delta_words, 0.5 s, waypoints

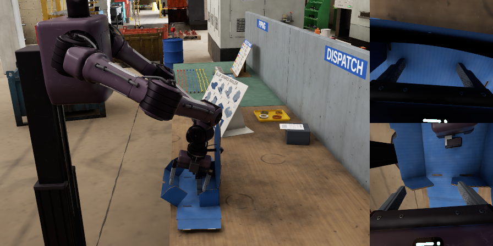R -12 663 1206, -25 97 7, 97 25 1, 110. L 28 745 1351, 0 100 0, 2 0 -100, 109. Base. Camera 759, -1 34 94, 100 4 0

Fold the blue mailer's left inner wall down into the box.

R right 3 down 8 near 1 cw 1 tipright 8 L left 1 down 9 away 1 tipaway 1 open 1 B500500500
